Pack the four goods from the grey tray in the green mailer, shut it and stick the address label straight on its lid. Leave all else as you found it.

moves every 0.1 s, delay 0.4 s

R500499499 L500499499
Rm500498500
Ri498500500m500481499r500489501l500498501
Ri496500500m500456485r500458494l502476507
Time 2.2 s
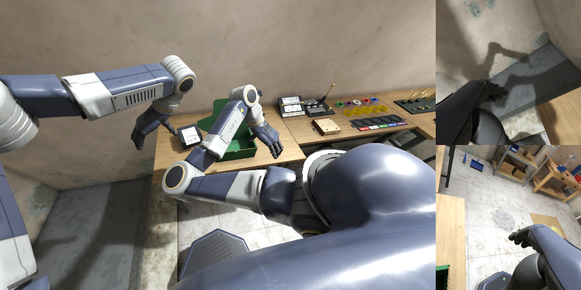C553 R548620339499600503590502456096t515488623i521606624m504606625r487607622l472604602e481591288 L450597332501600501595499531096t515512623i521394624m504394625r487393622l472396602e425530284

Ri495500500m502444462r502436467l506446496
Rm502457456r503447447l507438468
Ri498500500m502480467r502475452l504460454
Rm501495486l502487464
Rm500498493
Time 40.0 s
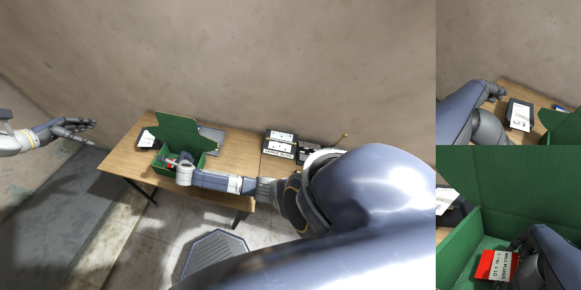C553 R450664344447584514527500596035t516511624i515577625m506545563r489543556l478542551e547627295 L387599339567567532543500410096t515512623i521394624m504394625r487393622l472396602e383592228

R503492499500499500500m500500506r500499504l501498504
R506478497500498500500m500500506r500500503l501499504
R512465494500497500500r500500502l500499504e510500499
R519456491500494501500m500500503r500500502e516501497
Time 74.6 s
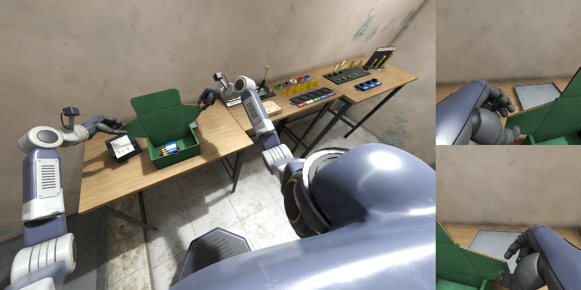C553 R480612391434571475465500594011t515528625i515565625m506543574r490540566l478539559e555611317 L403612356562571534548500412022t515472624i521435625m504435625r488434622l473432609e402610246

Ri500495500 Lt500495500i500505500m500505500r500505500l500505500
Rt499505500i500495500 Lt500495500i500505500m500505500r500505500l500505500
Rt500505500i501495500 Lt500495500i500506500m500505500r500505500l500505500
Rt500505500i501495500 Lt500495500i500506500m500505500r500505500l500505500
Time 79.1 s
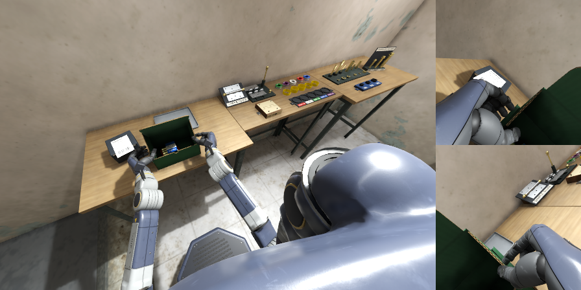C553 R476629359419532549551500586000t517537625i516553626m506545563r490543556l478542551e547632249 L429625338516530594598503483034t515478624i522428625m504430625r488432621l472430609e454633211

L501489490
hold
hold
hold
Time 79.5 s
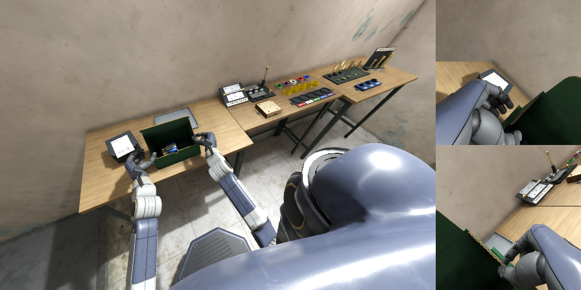C553 R476629359419532549551500586000t517537625i516553626m506545563r490543556l478542551e547632249 L431621330516530594598503483037t515479624i522427625m504428625r488428621l472425609e462631204

hold
hold
L500500500
Rt497518494
L501500500
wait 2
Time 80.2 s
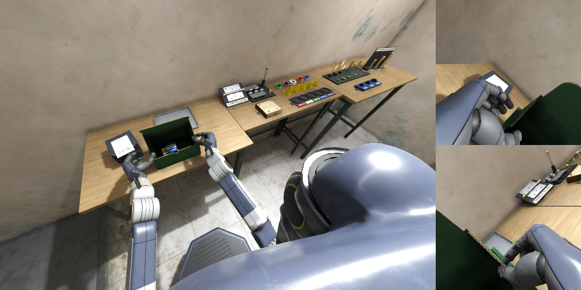C553 R476629359419532549551500586000t517537625i516553626m506545563r490543556l478542551e547632249 L431620330516530594598503483037t515479624i522427625m504428625r488428621l472425609e462631204

Li499500500
Lt500503501i499496501m501504498r500501500
Lt500513502i498485502m501517487r500511495l501506499
Lt500524501i496475501m502527469r501529475l504522490
Lt500528498i495475498m502524459r502532455l507536469
Lt500521497i496482496m502512466r502519457l505528458
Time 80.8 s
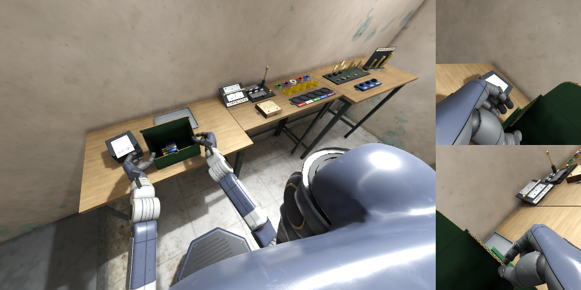C553 R476629359419532549551500586000t516537625i516553626m506545563r490543556l478542551e547632249 L431620330516530594598503483037t515480624i521426626m504428625r488428621l472425609e462631204

Lm501503481r500504472l502513463
Lm500501493r500499487l501502481
Lm500500495r500500494l501500495
L500498500500500501500t500497501i499504500r501500496l500500496
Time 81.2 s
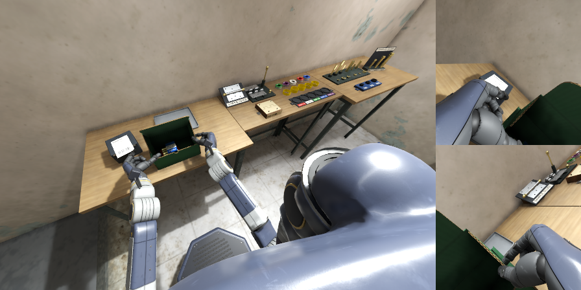C553 R476629359419532549551500586000t516537625i516553626m506545563r490543556l478542551e547632249 L431620330516530594598503483064t515508624i516400626m506457584r490461580l479460582e462631204

L499490501497502504500t500488501i499512500l500499497
L498480501494505507500t500484501r500500499
L498472502492508509500i500507499
L499467502491509511500t500490500i500508500
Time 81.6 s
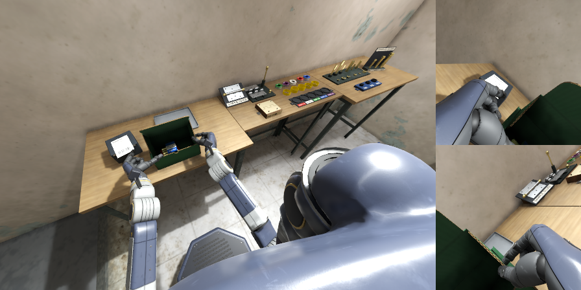C553 R476629359419532549551500586000t516537625i516553626m506545563r490543556l478542551e547632249 L431620330515530594598503483069t515512623i515399625m506457575r490460567l479462562e462631204

L500464502491510512500t500487500i500513500
L501465503491510512500t500486500
L503466504490510512500t500489500i500511500
L505468504490510513500t500492500i500505500
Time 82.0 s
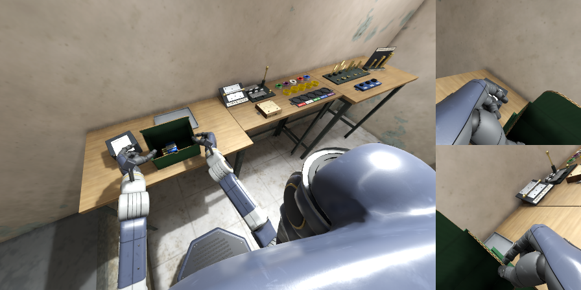C553 R476629359419532549551500586000t516537625i516553626m506545563r490543556l478542551e547632249 L430609331520542588595514472046t515495624i515411625m506457574r490460566l479461560e453633211

L509472506491509513500t500499500i500505500
L512475508491509512500t500498500
Rt497518493 L515478512490509512500i501505499
L517481515490509512500t501493499i501509499m500500498r500500498l500500498
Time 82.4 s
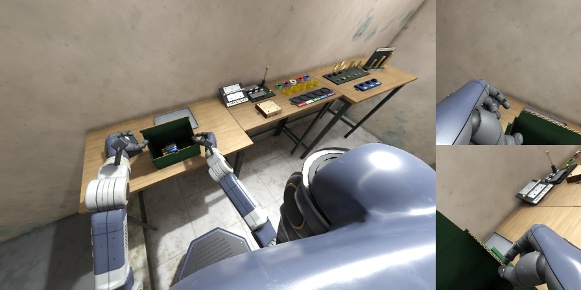C553 R476629359419532549551500586000t516537625i516553626m506545563r490543556l478542551e547632249 L432595332523558578586525455025t515481625i515425626m506457574r490460566l479461560e436632229

L519485520491510512500t500498500i500503500m500499500r500500499l500500499
L519487523491510512500i499497501r500500501e484468540
L519490526491509512500t500502500r500500501l500500501e488467538
L519493528491509512500i500497500m500500501
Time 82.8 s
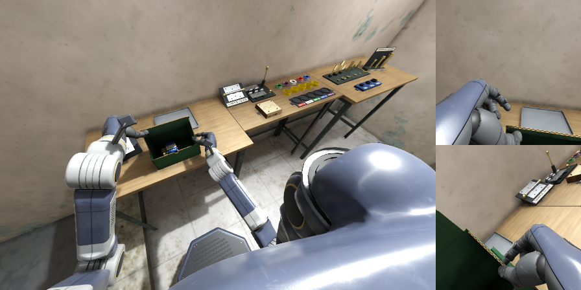C553 R476629359419532549551500586000t516537625i516553626m506545563r490543556l478542551e547632249 L438586337521573565573533440020t515479624i515430625m506457574r490460566l479461560e422622250

L519496529491510512500
L519499529491510513500
L519504526492509513500
L521508523492509512500
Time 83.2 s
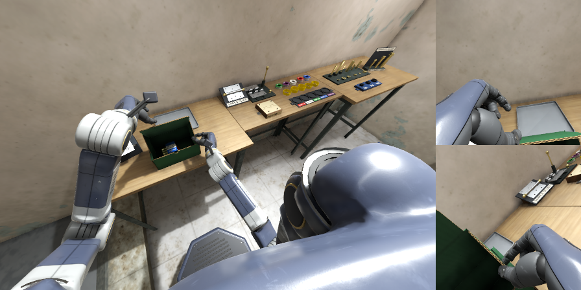C553 R476629359419532549551500586000t516537625i516553626m506545563r490543556l478542551e547632249 L446582348515585551557535425021t515478624i515428626m506456574r490460566l478461559e418608266

L522512520492509512500
L522514517493509512500
L518513512495507509500
L514511507496505506500
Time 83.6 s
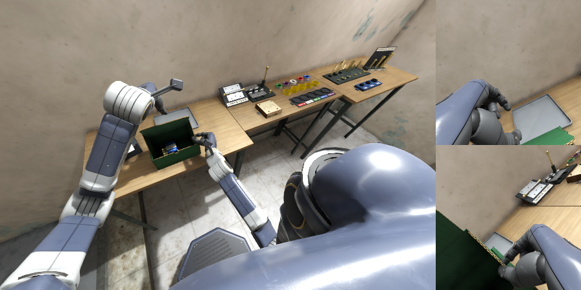C553 R476629359419532549551500586000t516537625i516553626m506545563r490543556l478542551e547632249 L454584359504593537538533414021t515479624i515428625m506456575r490460566l478461560e420598277

L507506503498503503500
hold
L500499499500500500500
hold
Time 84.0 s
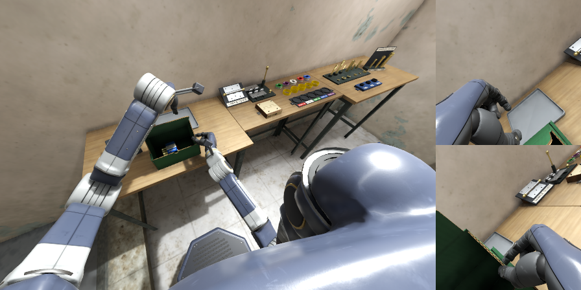C553 R476629359419532549551500586000t516537625i516553626m506545563r490543556l478542551e547632248 L462590365494596528524529407021t515479624i515428625m506456575r490460566l478461560e424594281

L501500497501500500500
L504505491503500501500e496507494
L507511485505500501500e495513490
L508514482506500501500
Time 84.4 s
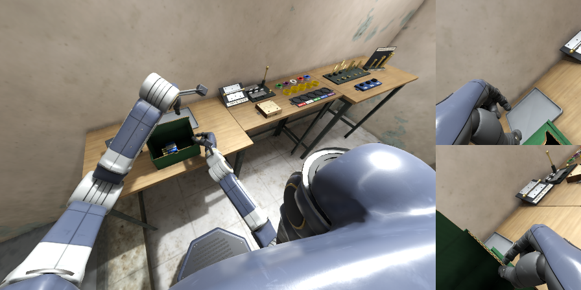C553 R476629359419532549551500586000t516537625i516553626m506545563r490543556l478542551e547632249 L462590365493596527523528407021t515479624i515428625m506456575r490460566l478461560e425593282

L507517483506500502500
Rt497516494i502489495 L505520488505500502500
Rt498512496i501493497 L503524493503500501500t500504501
Rt500510497i501494498m500500501l500499501 L500526499502500500500t500507501
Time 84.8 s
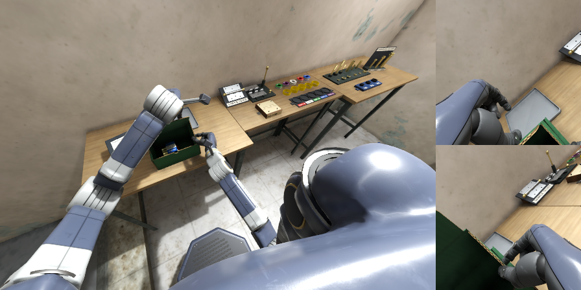C553 R476630359419533549551500586000t515537625i516553626m506545563r490543556l478542551e547632248 L465594360492594534522535409020t515478624i515428625m506456575r490460566l478461560e423599278

Rt501510497r500499501 L497526504t500509502
Rt503512497 L496526508496500500500t499513503
Rt505513496i502489496 L494524511491499499500t499515503
Rt506514496i502487495r499500499 L493520512488499498500t498515502
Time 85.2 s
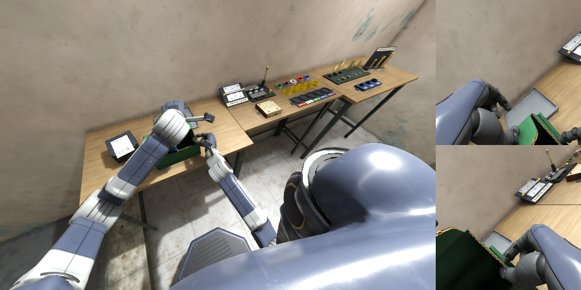C553 R476631359419533548551500586000t512537625i516554626m506545563r490543556l478542551e547632249 L466602358491591540522541411013t516470622i515428625m506456575r490460566l478461560e423606272

Rt506515495i503485494m500500499l501501499 L494517510486499497500t498513501
Rt504510497i502490497r500501499 L495509508488500497500e501486512
Rt504509497i502491497m500500501l501500500 L497505504491500498500t498500500
Ri501491497r500500501 L498503501495500499500t498497500
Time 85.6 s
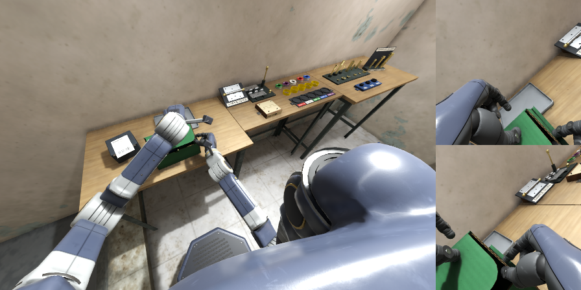C553 R475630359419533548551500586000t512538625i516556626m506545564r490542557l478541552e547632249 L464610361492595530523531408025t516483625i515428625m506456575r490460566l478461560e424606273

Rl500499501 Lt498494500
Rt503510497i501489496 Lt498493500
Rt504512497i502488496m500500499 Lt498492500
Rt503513496i502486495r500501499l500501499 Lt498491500
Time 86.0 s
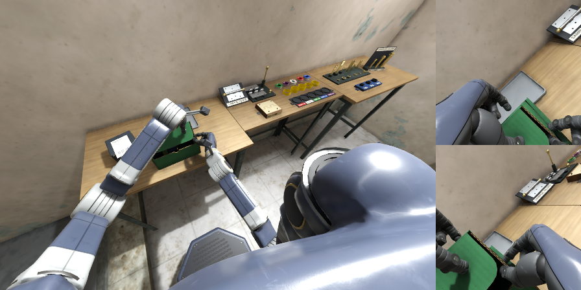C553 R476630359419533548551500586000t513538625i517556626m506545564r490543556l478541551e547632249 L464612363496599516524517404031t515488625i515428625m506456575r490460566l478461560e425601276

Rt504515495i503485495 Lt499491500
Rt503516495i502483494m500500499 Lt499491499
Rt504516494 Lt499491499
Rt503514495i502485494 Lt499491499
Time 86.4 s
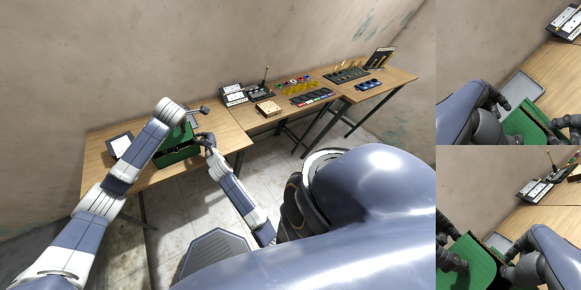C553 R476630359419533548551500586000t514539625i516556626m506545564r490543557l478541552e547632249 L464612363496599516524516404027t515484625i515428625m506456575r490460566l478461560e425601277

Rt503515495i503484494
Rt503516494i503483493 Lt500492499
L498500501
Ri503484494 Lt500492498
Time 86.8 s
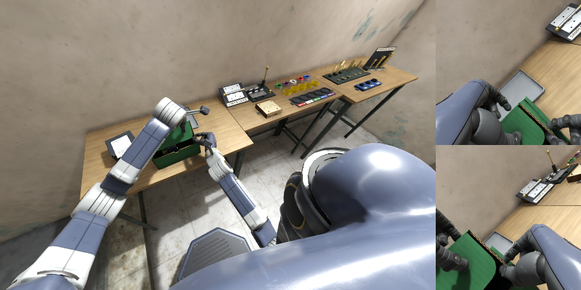C553 R476630359419532548551500586000t515539625i516556626m507545563r490543556l478542551e547632249 L464613363496599516523516404023t514480625i515428625m506456575r490460566l478461560e425601277

Rt501507498i501492498
Rt500499500i500501500
Rt499498500i499501500 Lt501493499
Rt500497500i500502500
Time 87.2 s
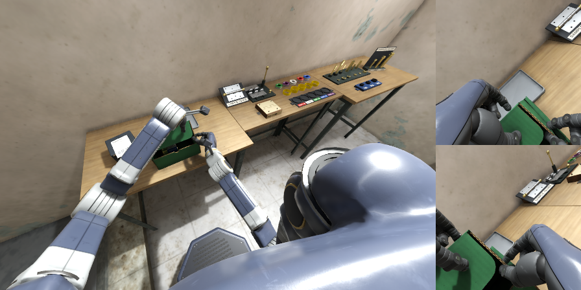C553 R476630359419532548551500586000t515539625i516555626m507545563r490543556l478542551e547632249 L464613363496599516523516404022t514479625i515428625m506456575r490460566l478461560e425601276

Rt500496500i500503500 Lt501494499
Rt500492500i499508499m500500502r500498502l501499502 Lt501495499
Rt500490500i499512498m500497504r500499503l500499503 Lt501496499
Ri499509499m500499507r500498507l501498506 Lt501497500
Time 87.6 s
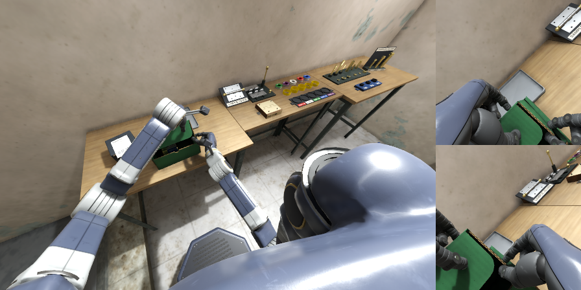C553 R476630359419533548551500586000t515537625i516558627m507545563r490543556l478542551e547632249 L464613363496599516524517404020t514477624i515427625m506456575r490460566l478461560e424601277

Ri499504500m500500504r500500505l500499503
Ri500499500m500500503r500500504 Lt501498500i500502500
R503498496i500498500m500500502r500500502l500500502
R508496490r500500502 Lt501499500
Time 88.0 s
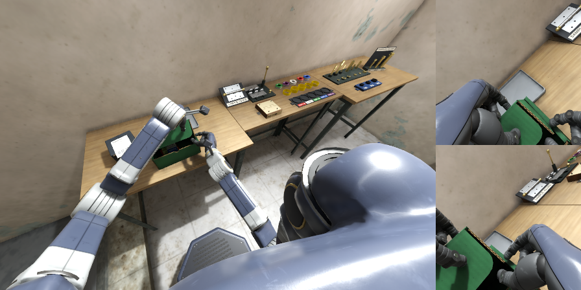C553 R476630359419533548551500586013t515528625i515568625m507543567r490542560l478541554e547632249 L464613363496599516524517404020t515476624i515427625m506456575r490460566l478461560e425601277

R513494484m500500502e497493475
R516493480m500500502r500499501l501500502e498490470
R516494486500498500500m500500502r500499501e505494482 Lt501499500
R514496498499495498500m500500502e512500501 Li500502500
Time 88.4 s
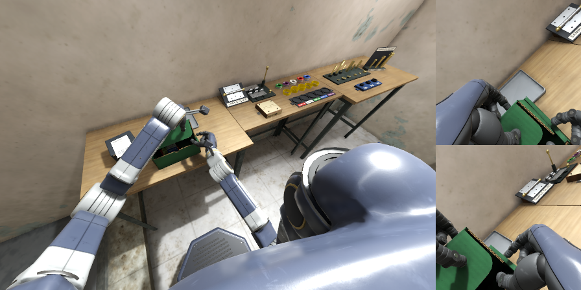C553 R477629357419533548551500586015t515526625i515568625m507543570r490541564l478540557e547631246 L464613363496599516524517404020t515477624i515427626m506456575r490460566l478461560e425601276

R515497509499492496500r500499501l500499501 L500504498503500501500
R517496514498490495500m499501502 L502507495507500502500t501499500
R517495515498489494500 L503511492511499503500t500499500
R515493515498488494500 L503514489514499504500
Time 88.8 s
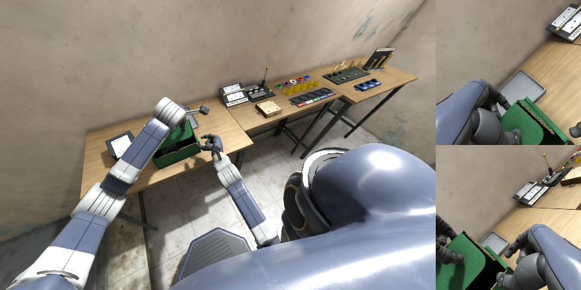C553 R484627352417534545548500588014t515526625i515568625m507543572r490541565l479540559e549629239 L464612363496599516524517404021t515477624i515427626m506456575r490460566l478461560e425601277

R511493515499487494500 L503515488515500504500
R507493515499487493500 L504516489514500503500i500502499
R502493516499488492500 L504515491509500502500t500499500
R498493516499488492500 L503514492
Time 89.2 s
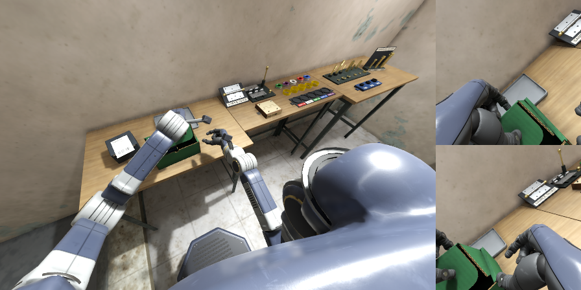C553 R491626358414542530533500594015t515526625i515568625m506543574r490540566l478539560e550632248 L465616360491595531523532408021t516478624i515428626m506456575r490460566l478461560e423609270

R494493515500488492500 L502513493496500499500t500499500
R491493515500488492500 L502511495488500497500i500503500
R487493515500489492500 L502510496484500496500t500493499i501507499m500500499r500500499l501500499
R485492515500489492500 L501509497483500496500t500493499i501507499m500500497r500500497l501500498e501487517
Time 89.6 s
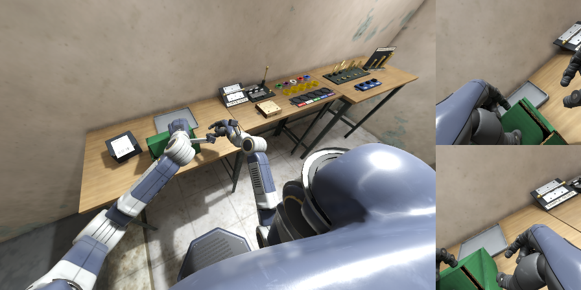C553 R492623365415552512514499599015t515526625i515568625m506544574r490540566l478539560e543634263 L467622357489589544521545413023t516479624i515426625m506456575r490460566l478461560e424616261

R484492514501489491500 L500508497483500496500t499501500i500501500m499500500r500499500l501500500
R485492514501489491500 L500507498483500496500t499504500m500500501r500500501l500500501
R485492513500489492500 L501508498484500496500t499505500
R486492513500490493500 L501508499487500497500t500503500i500502500
